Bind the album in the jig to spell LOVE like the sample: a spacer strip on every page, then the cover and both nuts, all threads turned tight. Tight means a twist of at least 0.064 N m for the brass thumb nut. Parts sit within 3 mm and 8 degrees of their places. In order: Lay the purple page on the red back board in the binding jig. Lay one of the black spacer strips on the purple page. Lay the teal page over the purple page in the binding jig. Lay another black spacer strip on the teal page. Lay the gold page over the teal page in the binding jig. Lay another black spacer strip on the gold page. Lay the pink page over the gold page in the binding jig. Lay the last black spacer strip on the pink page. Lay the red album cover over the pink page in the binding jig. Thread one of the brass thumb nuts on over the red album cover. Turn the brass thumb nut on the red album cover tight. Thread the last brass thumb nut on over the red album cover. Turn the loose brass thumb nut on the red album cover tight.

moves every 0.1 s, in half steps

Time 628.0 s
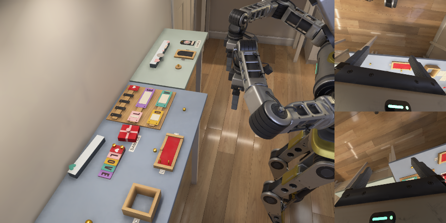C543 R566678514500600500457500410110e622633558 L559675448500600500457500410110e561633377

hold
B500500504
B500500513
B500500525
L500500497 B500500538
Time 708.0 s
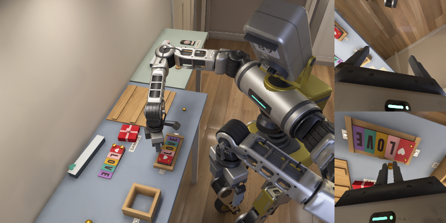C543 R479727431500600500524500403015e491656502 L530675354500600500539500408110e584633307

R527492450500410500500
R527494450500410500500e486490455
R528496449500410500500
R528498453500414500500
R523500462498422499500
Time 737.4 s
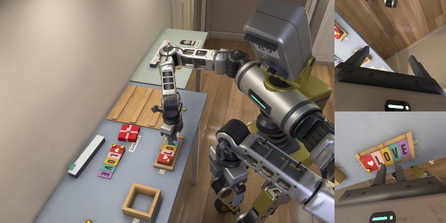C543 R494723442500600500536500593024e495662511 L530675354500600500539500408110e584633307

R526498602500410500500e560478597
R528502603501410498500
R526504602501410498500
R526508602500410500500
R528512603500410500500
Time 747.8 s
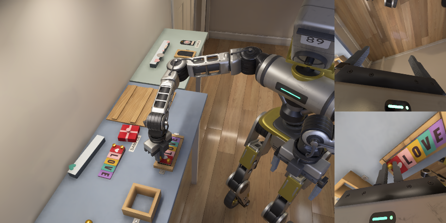C543 R480730422499600500578501563015e503667490 L579675355500600500562500421110e643632324

R499500502500610500500
R500502500500568500500
hold
hold
R500500500500500500500
hold
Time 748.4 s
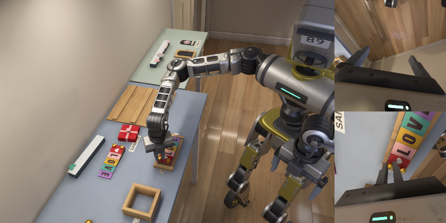C543 R480730422499600500596501526015e503668490 L579675355500600500562500421110e643632324

R500500500500492500510
R500500500500450500508
R500500500500406500500
R500500500500388500500
R500500500500384500500e499490502
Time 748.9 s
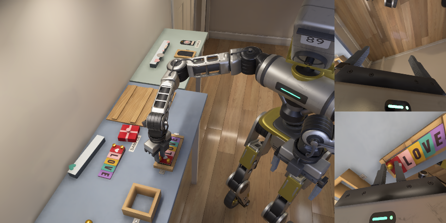C543 R480730422500600500557500582023e503667490 L579675355500600500562500421110e643632324

R500500500500382500500
R500500500500382500500
R500500500500384500500
R500500500500384500500
R500500500500382500500
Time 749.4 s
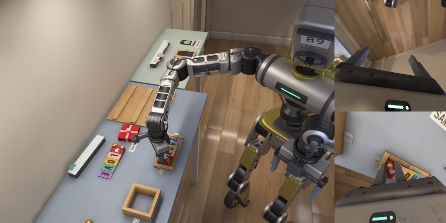C543 R480730422500600500450500587023e503666490 L579675355500600500562500421110e643632324

R500500500500382500500
R500500500500382500500
R500500500500382500500e498490499
R500500500500384500500
R500500500500384500500
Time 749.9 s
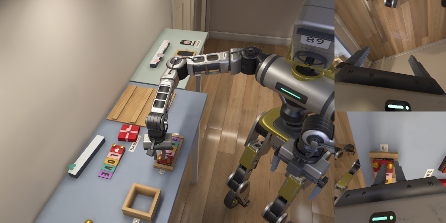C543 R480730422500600500400500493023e503664490 L579675355500600500562500421110e643632324

R500500500500382500500
R500500500500382500500
R500500500500382500500
R500500500500382500500
R500500500500384500500
